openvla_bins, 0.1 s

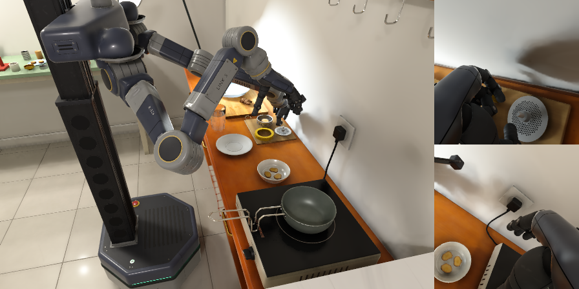R 167 -101 814, 2 81 59, 98 -13 15, 96, tips 15 -12 123, 21 106 124, 4 106 125, -13 107 122, -28 104 102. L 280 -94 1202, 2 81 58, -52 51 -69, 19, tips 17 -23 106, 17 -71 108, 6 -44 74, -10 -40 66, -22 -40 59. Base. Camera 688, -2 -81 -58

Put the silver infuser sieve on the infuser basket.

128 128 128 128 128 128 255 128 128 128 128 128 128 128 128 128 128 128 128 128 128 128 128 128 128 128 128 128 52 128 128 128 128 128 128 128 128 128 128 128 128 128 128 128 128 128 128
